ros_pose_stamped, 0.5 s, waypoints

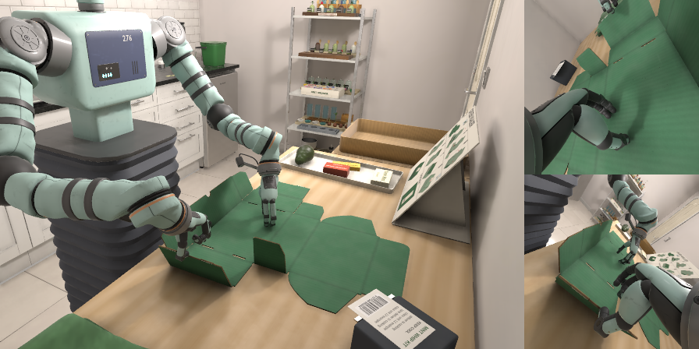R 462 -227 76, 2 9 -100, 6 99 9, 28, tips 13 12 90, 13 68 92, 5 36 63. L 488 51 16, -3 5 -100, -59 81 5, 41, tips 13 -12 104, 18 -66 105, 3 -66 105. Base. Camera 855 -722 528, -40 82 -41, 89 45 2
right_pose: {position: {x: 0.4621, y: -0.2269, z: 0.0763}, orientation: {x: 0.031, y: 0.998, z: 0.045, w: 0.007}}
right_gripper: {position: 0.0278}
right_thumb: {thumb_x: 0.0133, thumb_y: 0.0117, thumb_z: 0.0902}
right_index: {index_x: 0.0132, index_y: 0.0677, index_z: 0.0917}
right_middle: {middle_x: 0.0050, middle_y: 0.0365, middle_z: 0.0627}
left_pose: {position: {x: 0.4882, y: 0.0511, z: 0.0163}, orientation: {x: 0.311, y: -0.950, z: -0.026, w: 0.008}}
left_gripper: {position: 0.0410}
left_thumb: {thumb_x: 0.0129, thumb_y: -0.0124, thumb_z: 0.1045}
left_index: {index_x: 0.0178, index_y: -0.0662, index_z: 0.1052}
left_middle: {middle_x: 0.0029, middle_y: -0.0660, middle_z: 0.1051}
base: {forward: 0.0000, left: 0.0000, turn_left: 0.000}

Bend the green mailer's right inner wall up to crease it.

right_pose: {position: {x: 0.4609, y: -0.1923, z: 0.0742}, orientation: {x: 0.030, y: 0.998, z: 0.050, w: 0.004}}
right_gripper: {position: 0.0258}
right_thumb: {thumb_x: 0.0131, thumb_y: 0.0126, thumb_z: 0.0896}
right_index: {index_x: 0.0135, index_y: 0.0677, index_z: 0.0910}
right_middle: {middle_x: 0.0050, middle_y: 0.0365, middle_z: 0.0628}
left_pose: {position: {x: 0.4871, y: 0.0525, z: 0.0095}, orientation: {x: 0.310, y: -0.950, z: -0.033, w: 0.012}}
left_gripper: {position: 0.0450}
left_index: {index_x: 0.0190, index_y: -0.0719, index_z: 0.1056}
left_middle: {middle_x: 0.0039, middle_y: -0.0688, middle_z: 0.1062}
base: {forward: 0.0000, left: 0.0002, turn_left: 0.001}
